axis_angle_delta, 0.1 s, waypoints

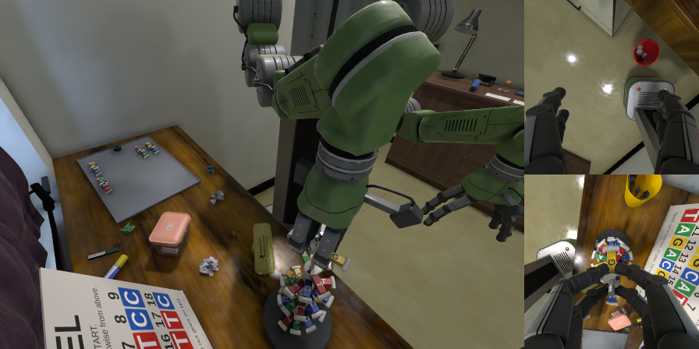R 608 59 273, 0 0 -100, 94 -34 0, 5, tips 18 -10 146, 18 11 146, -18 11 146, -18 -10 146. L 359 390 156, 0 0 -100, 0 -100 0, 126, tips 18 74 147, 18 -74 147, -18 -74 147, -18 74 147. Base. Camera 840 27 579, -76 -19 -63, -27 96 3

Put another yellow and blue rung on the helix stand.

right position: 0.0 0.0 -3.1; rotation: 0.03 -0.98 -0.20 0.2; gripper: 0.0; thumb: 0.0 2.3 -1.4; index: 0.0 -3.5 -2.2; middle: 0.0 -3.4 -2.2; ring: 0.0 3.4 -2.2
left position: 0.0 -0.1 0.1; rotation: 0.75 -0.65 -0.09 0.1
base: 0.0 0.0 0.0
